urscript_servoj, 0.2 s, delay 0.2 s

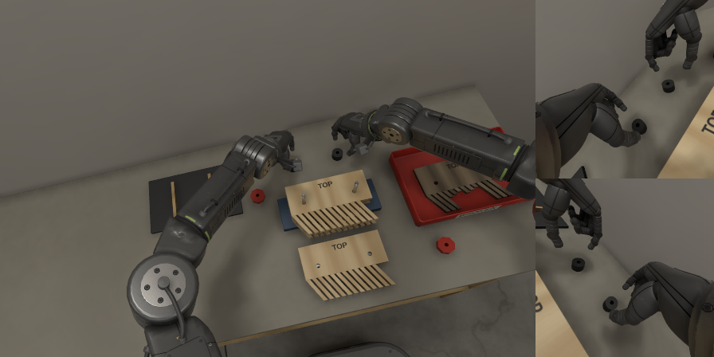R joints 89 24 -102 64 90 -40 25, 678 -70 73, -7 18 -98, 93 37 1, 27, tips 13 12 105, 13 66 105, 5 36 62, -8 34 56, -18 32 50. L joints 95 22 -113 65 99 -34 25, 675 63 74, -6 -19 -98, -93 37 -1, 27, tips 13 -12 104, 13 -66 105, 6 -36 62, -8 -34 55, -18 -32 50. Torso joints 673. Base. Camera 268 114 814, 44 2 -90, -19 -97 -11
servoj([1.5582, 0.4202, -1.7853, 1.1253, 1.5779, -0.6923, 0.4289]) # right
rq_move(171) # right
set_thumb([0.013, 0.012, 0.105]) # right
set_index([0.013, 0.066, 0.105]) # right
set_middle([0.005, 0.036, 0.062]) # right
set_ring([-0.008, 0.034, 0.056]) # right
set_little([-0.018, 0.032, 0.050]) # right
servoj([1.6574, 0.3888, -1.9771, 1.1426, 1.7218, -0.5872, 0.4418]) # left
rq_move(171) # left
set_thumb([0.013, -0.012, 0.104]) # left
set_index([0.013, -0.066, 0.105]) # left
set_middle([0.006, -0.036, 0.062]) # left
set_ring([-0.008, -0.034, 0.055]) # left
set_little([-0.018, -0.032, 0.050]) # left
set_torso([0.673])
set_base([0.000, 0.000, 0.0000])

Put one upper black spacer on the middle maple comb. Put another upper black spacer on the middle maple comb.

servoj([1.4888, 0.3453, -1.7629, 0.9923, 1.6019, -0.6820, 0.2351]) # right
rq_move(170) # right
servoj([1.5708, 0.3212, -1.9410, 1.0122, 1.7400, -0.5974, 0.2602]) # left
rq_move(170) # left
set_thumb([0.014, -0.012, 0.104]) # left
set_little([-0.018, -0.033, 0.049]) # left
set_base([0.000, 0.000, 0.0001])
